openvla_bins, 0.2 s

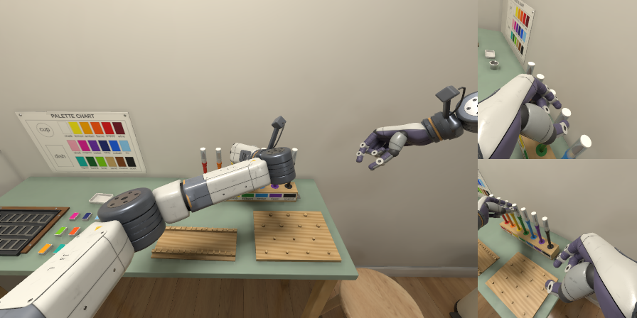R 340 7 532, -57 79 22, -29 -45 84, 13, tips 15 27 125, 15 67 126, 6 43 74, -10 40 66, -21 39 59. L 29 -24 674, 18 -2 98, 97 20 -17, 11, tips 16 -29 124, 16 -66 125, 6 -43 73, -10 -40 65, -21 -39 59. Base. Camera 558, 0 -84 -55

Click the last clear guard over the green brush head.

128 128 128 128 128 128 34 128 128 128 128 128 128 128 128 128 128 128 128 128 128 128 121 129 110 122 144 144 18 128 127 128 128 128 128 128 128 128 128 128 128 128 128 128 128 128 128
